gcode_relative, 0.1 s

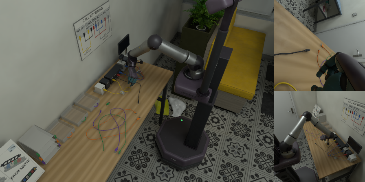R 504 181 924, 25 43 -86, -85 53 2, 10, tips 15 29 124, 15 65 125, 6 44 74, -10 40 66, -22 39 60. Base. Camera -123 1251 2112, 32 -62 -72, -88 -47 0

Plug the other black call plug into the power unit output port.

G91 G1 X-8.2 Y4.2 Z-0.6 A-0.1 B0.0 C4.3 S10.6
